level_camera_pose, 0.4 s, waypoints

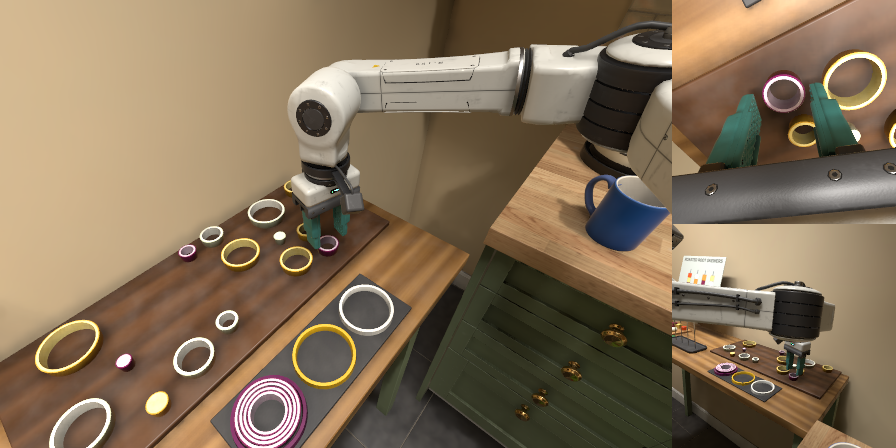R -15 404 402, 0 100 0, -82 0 -57, 45. Base. Camera 458, 0 69 72, 100 0 0
R496601351500600500418500443045 B500500500

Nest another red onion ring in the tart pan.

R496605351500600500418500443045
